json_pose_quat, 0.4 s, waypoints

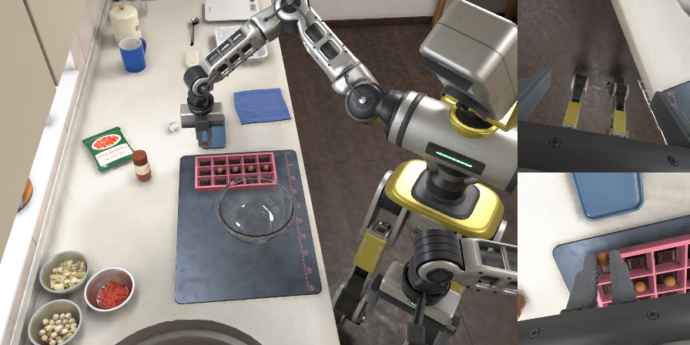R 174 -625 66, 0 0 -100, -62 78 0, 14. L 462 56 228, 0 0 -100, 0 -100 0, 110. Base. Camera 913 60 1011, -56 -38 -73, -56 83 0
{"right": {"position": [0.174, -0.625, 0.066], "rotation": [0.002, 0.331, -0.944, 0.002], "gripper": 0.014}, "left": {"position": [0.462, 0.056, 0.228], "rotation": [0.000, -1.000, 0.000, 0.000], "gripper": 0.110}, "base": [0.000, 0.000, 0.000]}

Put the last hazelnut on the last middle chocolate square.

{"right": {"position": [0.234, -0.583, 0.057], "rotation": [0.000, 0.330, -0.944, 0.001], "gripper": 0.012}, "left": {"position": [0.463, 0.056, 0.228]}}
